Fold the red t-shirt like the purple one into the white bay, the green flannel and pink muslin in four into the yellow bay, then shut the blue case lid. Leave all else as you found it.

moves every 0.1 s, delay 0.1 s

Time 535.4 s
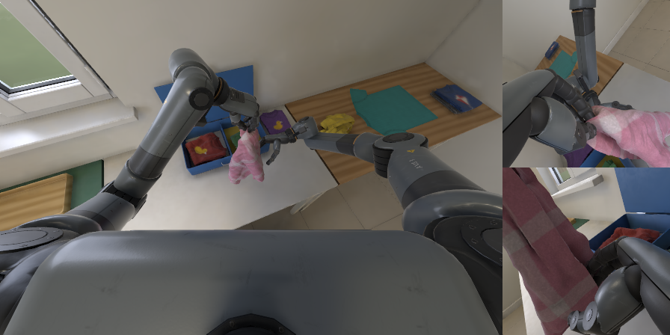C563 R512650340456545422413500549043t517517623i526577625m506577625r485577621e585581302 L496600339502599513401503487000t518456622i524442623m506448626r487450621e419603282 E500563

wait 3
Rt500505500i499494500m500495500r500495500
hold
Rm500495500
Rt500504500i499494500m500495500r500496500
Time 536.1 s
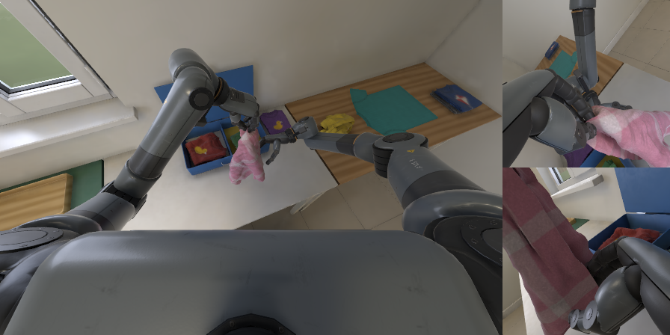C563 R512650340456545422413500549036t517520623i526573625m506574625r485573621e585581302 L496600339502599513401503487000t518456622i524442623m506448626r487450621e419603282 E500563

Ri499494500m500495500r500496500
Rt500503500i499494500m500495500r500496500
Rt500503500i499494500m500495500r500496500
Rt500504500i499494500m500495500r500496500
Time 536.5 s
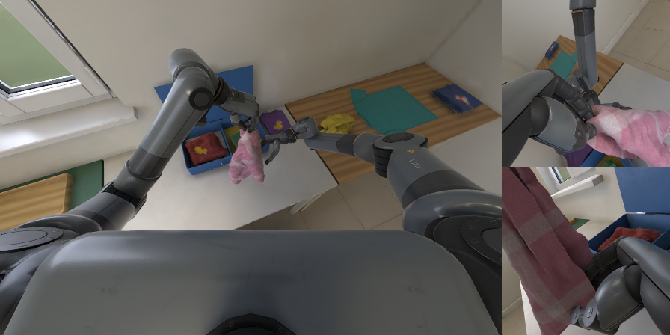C563 R512650340456545422413500549027t517524623i525566625m506568625r485569621e585581302 L496600339502599513401503487000t518456622i524442623m506448626r487450621e419603282 E500563

Ri499494500m500495500r500496500
Rt500504500i499493499m500495500r500496500
Rt500504500i499493499m500495500r500496500
Rt500504500i499494500m500495500r500496500
